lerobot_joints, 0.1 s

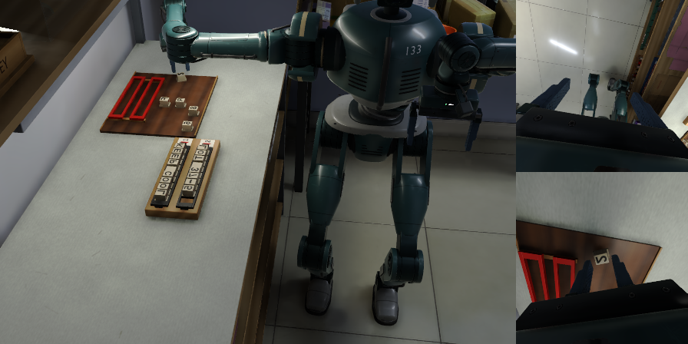R joints 96 77 88 86 89 87 -9, -176 -648 876, 0 -1 -100, -45 89 -1, 36. L joints 122 35 -96 104 -61 97 -111, 398 121 1069, 0 0 -100, 0 -100 0, 110. Torso joints 318. Base. Camera 1467 -58 1790, -77 -16 -62, -19 98 -1
{"right_j1.pos": 95.6, "right_j2.pos": 76.6, "right_j3.pos": 87.7, "right_j4.pos": 85.5, "right_j5.pos": 89.0, "right_j6.pos": 87.1, "right_j7.pos": -8.8, "right_grip.pos": 32, "left_j1.pos": 122.4, "left_j2.pos": 35.3, "left_j3.pos": -95.7, "left_j4.pos": 103.7, "left_j5.pos": -61.3, "left_j6.pos": 96.5, "left_j7.pos": -111.2, "left_grip.pos": 100, "t1.pos": 318.4, "forward.pos": 0.0, "left.pos": 0.0, "turn_left.pos": 0.0}

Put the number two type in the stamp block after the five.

{"right_j1.pos": 95.8, "right_j2.pos": 76.6, "right_j3.pos": 88.3, "right_j4.pos": 85.3, "right_j5.pos": 88.8, "right_j6.pos": 86.3, "right_j7.pos": -8.5, "right_grip.pos": 32, "left_j1.pos": 122.4, "left_j2.pos": 35.3, "left_j3.pos": -95.7, "left_j4.pos": 103.7, "left_j5.pos": -61.3, "left_j6.pos": 96.5, "left_j7.pos": -111.2, "left_grip.pos": 100, "t1.pos": 318.4, "forward.pos": 0.2, "left.pos": -0.1, "turn_left.pos": 0.0}
